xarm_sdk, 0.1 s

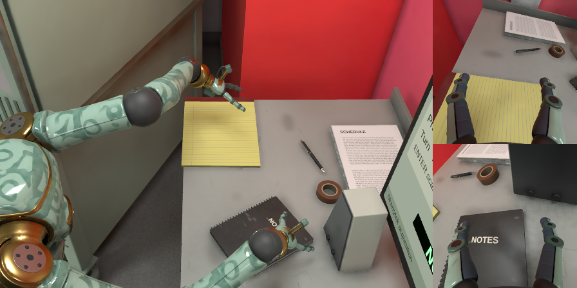R 614 -100 54, 66 46 -60, 37 -89 -27, 83, tips 0 -50 96, 0 49 97. L 586 302 125, 81 -21 -54, -18 -98 11, 83, tips 0 50 96, 0 -49 97. Camera 270 -644 968, 18 67 -72, 97 -24 2
right.set_servo_cartesian([614.1, -100.3, 54.1, -155.8, -48.8, 4.1])
right.set_gripper_position(850)
right.move_thumb(0.0, -49.5, 96.4)
right.move_index(0.0, 49.0, 96.9)
left.set_servo_cartesian([585.8, 301.8, 125.3, 168.4, -56.3, -0.7])
left.set_gripper_position(850)
left.move_thumb(0.0, 49.7, 96.3)
left.move_index(0.0, -49.0, 96.9)

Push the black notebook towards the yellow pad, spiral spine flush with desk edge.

right.set_servo_cartesian([613.0, -100.7, 55.3, -155.8, -48.8, 4.1])
left.move_thumb(0.0, 49.7, 96.4)
left.move_index(0.0, -49.4, 96.7)
